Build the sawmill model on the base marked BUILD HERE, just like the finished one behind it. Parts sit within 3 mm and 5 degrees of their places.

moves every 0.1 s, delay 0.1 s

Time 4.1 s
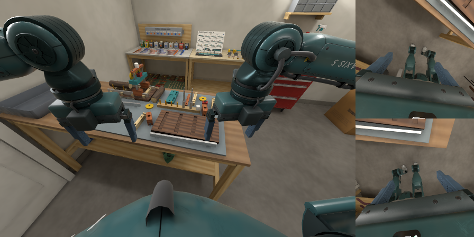C542 R533565304499600500600501510110e608524295 L455563299500600501600500510110e384522279

hold
Le500505502
Le501509504
Le501512505
R503500501 L499502503500498500460
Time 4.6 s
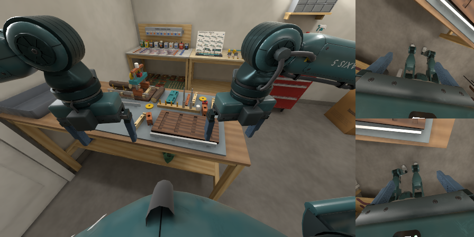C542 R533565304499600500599501510110e608524295 L455564299500600500599500510106e384526280

R510501506 L498506510500493500460
R519503511 L497510519500486500460
R529505516 L496514527500478500460
R536505521 L495517533500472500460
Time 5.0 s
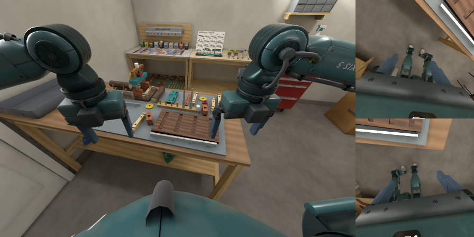C542 R543567309499600500599501510110e614527290 L454569309500600500593500536070e384528281

R541505524 L495518535500469500462
R543506524 L494518535500467500500
R539506522 L494518534501466500500
R534505519 L495517533501466500500
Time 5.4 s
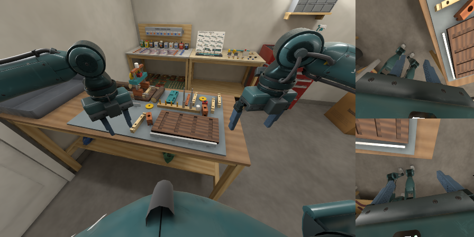C542 R559569319499600500599501510110e622532279 L451576322500600500569500572038e387532284

R527503516 L495517532501466500500e508503508
R521502512 L494517531500466500500e508503508
R514502508 L494515530500467500500e511504510
R508501505e501499497 L495516531501466500500e511505510
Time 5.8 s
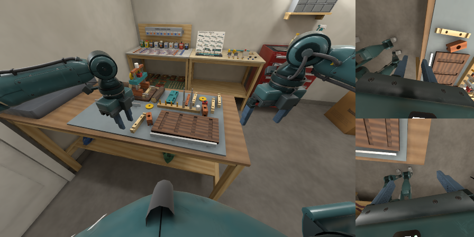C542 R569570324499600501600501510110e624534275 L449583336500600500524500597036e391534288

R503500502 L495516531501466500500
R501500501 L495516530501466500500
R500501500 L495516531500466500500
L495516532500466500500
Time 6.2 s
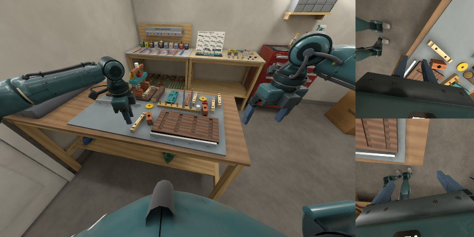C542 R570570325499600501600501510110e625533275 L447590350500600500472500596036e397537293

L495517532501466500500
L495516529501469501500
L496510520501479500500
L498505511501489500500
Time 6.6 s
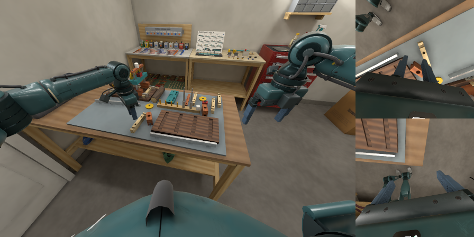C542 R570570325499600501600501510110e624533275 L445596361500600500434500575036e404540298

L499503508500493500500
L499504507500494500500
L499504507500494500500
L499504508500493500500
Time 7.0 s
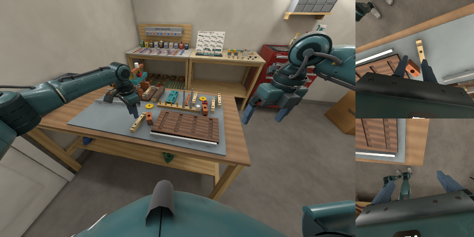C542 R570570325499600501600501510110e625533275 L444598365500600500426500567036e407541299

L501503509501493500500e507509502
L504501510502495500500e511527503
L499503509501493500500e516541503
L494510512500487500500e525544502
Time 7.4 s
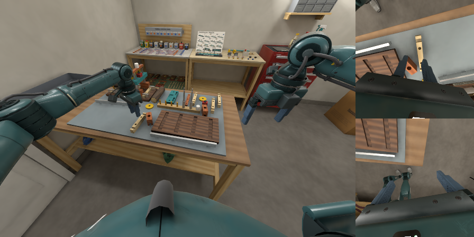C542 R570570325499600501600501510110e625533275 L445599369500600501420499560036e412552301

L493515517500481500500e536536505
L496519518500480500500e541525505
L498522515500482501500e539517503
L498523509500486501500e530513500
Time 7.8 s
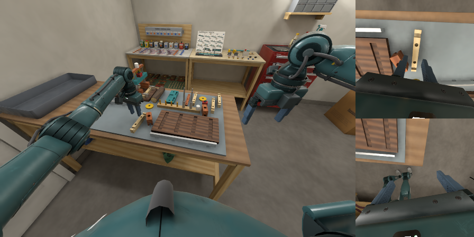C542 R570570325499600501600501510110e624533275 L442607376501600500406500535036e428564302

L499519504501492501500e516510499
L500512502e505506499
hold
hold
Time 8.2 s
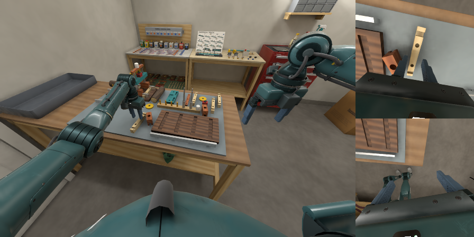C542 R570570325499600501600501510110e625533275 L442613376500600501404500529036e433567302

hold
hold
hold
L500507498499500500500
L500514496
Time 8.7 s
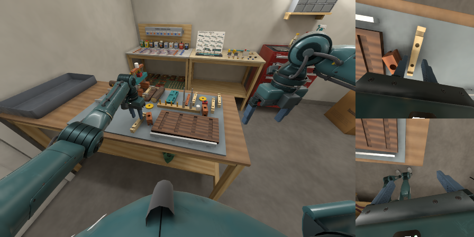C542 R570570325499600501600501510110e625533275 L442615376500600500404500529036e433567302

L500517497
L500515500500500499500
L500512500
L500508500
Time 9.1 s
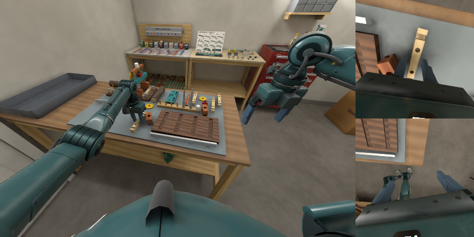C542 R570570325499600501600501510110e625533275 L442621376501600500404501529036e433569301

hold
hold
L501500500500500500474
hold
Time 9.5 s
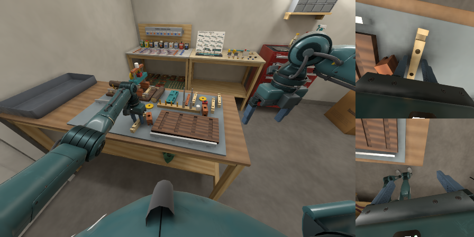C542 R570570325499600501600501510110e625533275 L442622375501600500404501529031e433569301

hold
hold
hold
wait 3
L500491500
